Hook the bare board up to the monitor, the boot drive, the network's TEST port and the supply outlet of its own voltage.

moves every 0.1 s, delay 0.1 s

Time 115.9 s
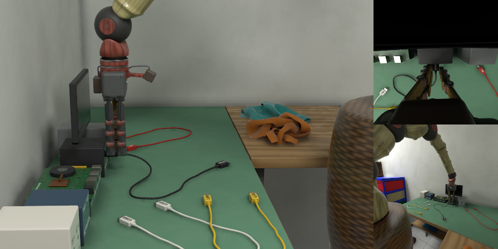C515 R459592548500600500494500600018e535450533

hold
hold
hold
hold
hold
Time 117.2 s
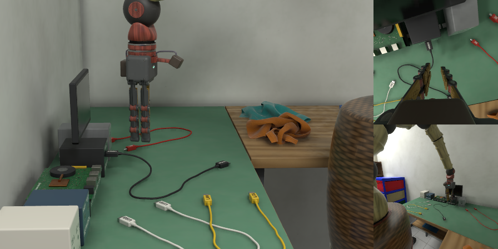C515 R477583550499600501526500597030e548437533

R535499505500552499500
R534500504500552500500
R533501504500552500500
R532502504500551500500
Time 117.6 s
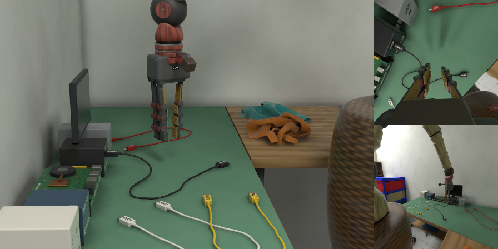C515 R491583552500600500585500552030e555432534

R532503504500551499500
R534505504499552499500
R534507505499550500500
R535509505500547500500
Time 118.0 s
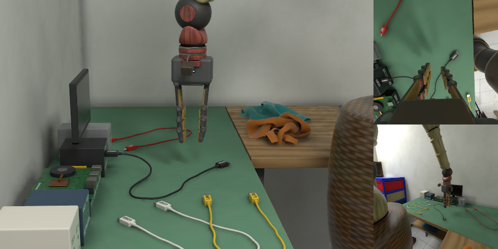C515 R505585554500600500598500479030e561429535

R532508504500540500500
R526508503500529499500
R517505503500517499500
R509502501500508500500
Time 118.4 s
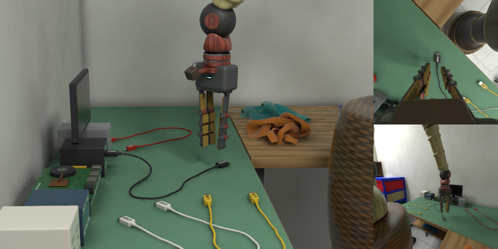C515 R518590555500600500570500428030e565429537

hold
R502499500
hold
hold
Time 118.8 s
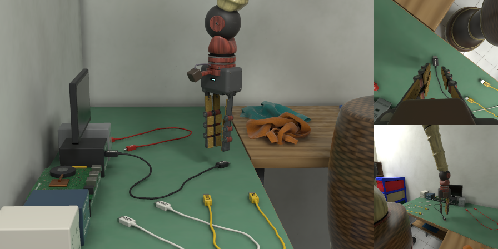C515 R520591556500600500564500423030e566429537

R501498500
R501502500500500500503
R501509500
R501515500501499499500
R501519500
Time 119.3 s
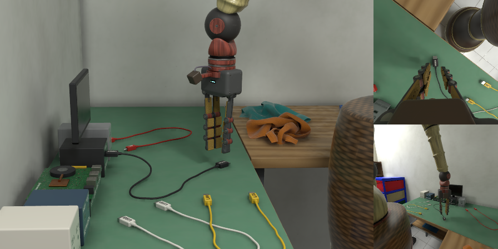C515 R520593555500600500564500423030e564430538

R501518500
R502513500
R501507500
hold
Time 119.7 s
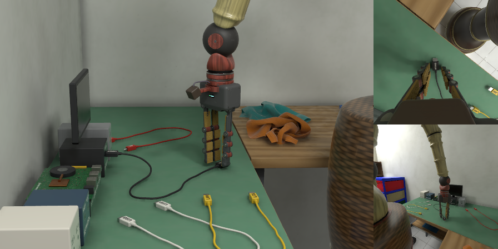C515 R520600556501600500565500424033e559435540

R501500500
hold
hold
hold
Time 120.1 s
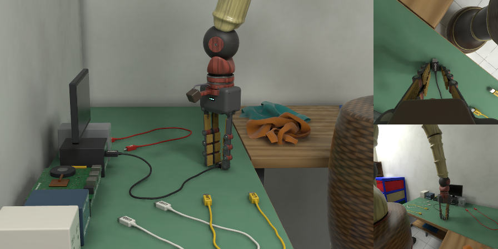C515 R520602556501600501565500424033e558436540

R502498500500500500467
hold
hold
hold
hold
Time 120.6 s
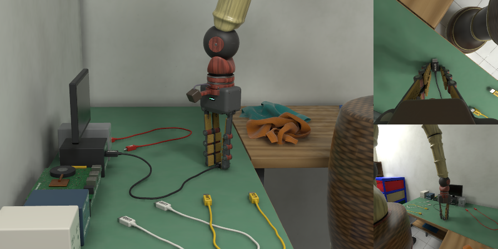C515 R520602556501600501565500424025e558436540

hold
hold
hold
R501498500
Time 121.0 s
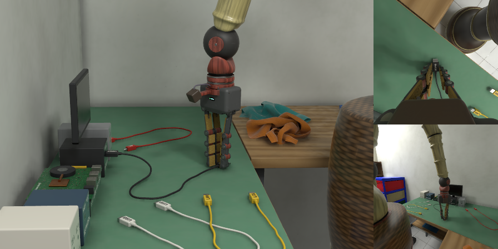C515 R520602556501600501565500424019e558436540

hold
R500493499500499501500
R498483497500498501500
R495472493500489500500
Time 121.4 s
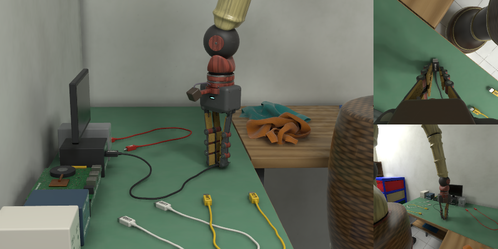C515 R520600555500600501566500425019e559436540

R491464489500477499500
R486465484500468500500
R482472480499464500500
R479483477499462499500
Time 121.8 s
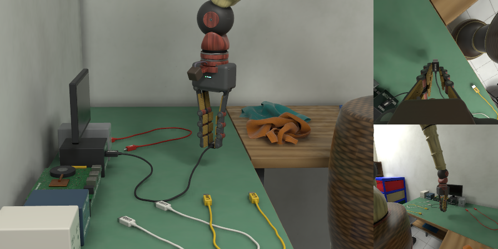C515 R514586550500600501588501453019e565428534

R476490475499458500500
R474495473499455500500
R474497472500454500500
R474498472500453501500
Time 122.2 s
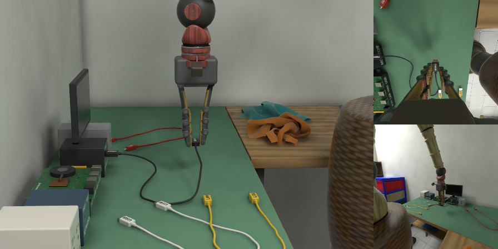C515 R503583539501600501599499514018e562427528

R475499472499452501500
R475498472499452500500
R474498471499453500500
R470499470499453501500
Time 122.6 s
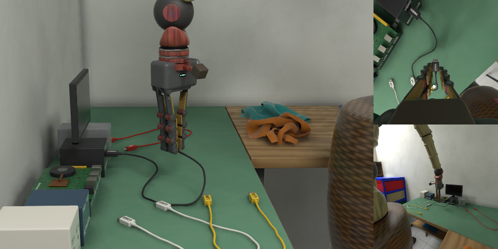C515 R492583527501600501566499575018e556430522

R468501470499454501500
R466506473500459500500
R463512479500467500500
R466515487499478501500
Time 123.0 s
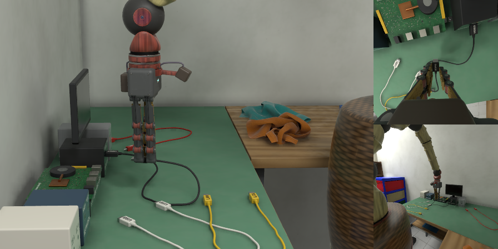C515 R477585515501600501509499600018e548436516

R475513495
R486507499
R494503501500500501500
R497500500
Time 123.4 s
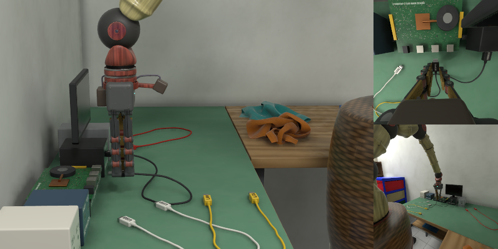C515 R467591512501600500495500600018e539444514

R499500500
R499500500
hold
hold
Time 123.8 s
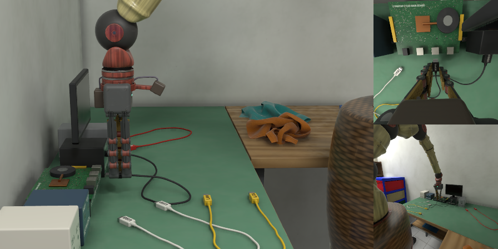C515 R466592512501600500494500600018e538446514

hold
hold
R499499500500500501500
R496499500
R495498500
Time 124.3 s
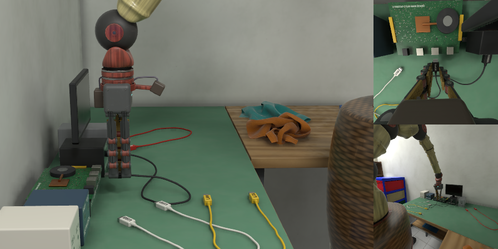C515 R465592512500600500495500600018e538446514

R494498500
R494498500
R494498500
R492498500500500501500
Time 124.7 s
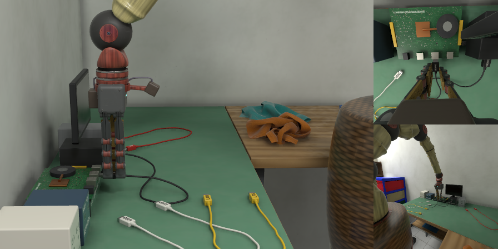C515 R462592512500600500495500600018e537447514

R489498499
R486498500
R485498500
R487498500
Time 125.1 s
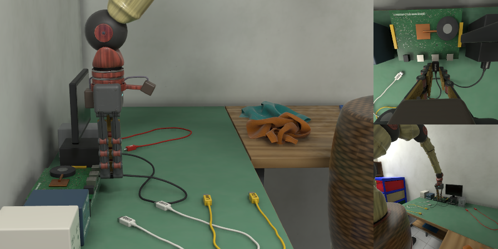C515 R461592512501600500495500600018e535449514

hold
R494498500
R499497500
R502497500500500503500
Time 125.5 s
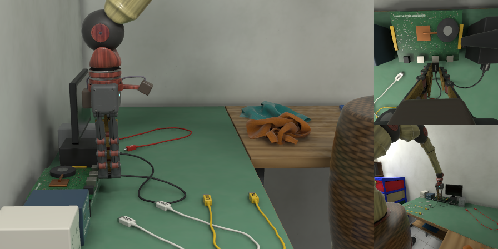C515 R460592512502600500494500600018e534450514

R503497500
R504497500
hold
hold
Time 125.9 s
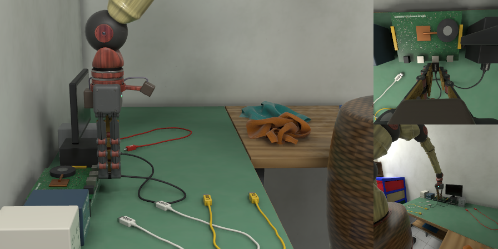C515 R460592512499600500494500600018e536448514

R503497500500500500511
hold
hold
hold
hold
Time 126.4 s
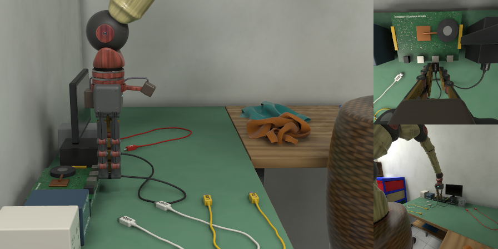C515 R460592512499600500494500600019e536448514

hold
hold
hold
R505493500
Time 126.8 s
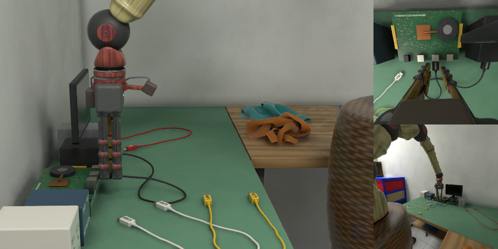C515 R461592512499600500494500600030e536447514

R512483501
R520477497500502500500
R528479491500506500500
R534487482500516500500
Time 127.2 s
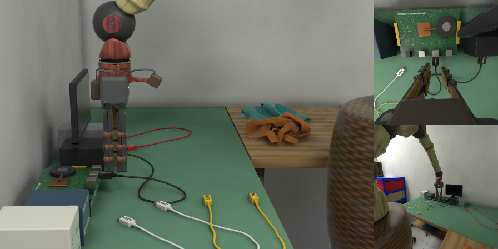C515 R465587512499600500495500600030e541442514

R538495474500532499500
R539504471499542499500
R537511473499545499500
R532515478499538499500
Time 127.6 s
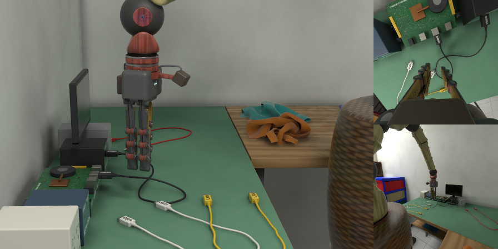C515 R478584504499600501528500596030e549435509

R523515484499527499500
R514510490499515499500
R508504496499507500500
R504500499500502500500
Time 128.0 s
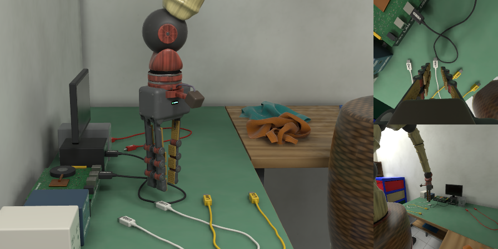C515 R490591495500600500571500571030e551436504

hold
hold
hold
R501505500500500500494
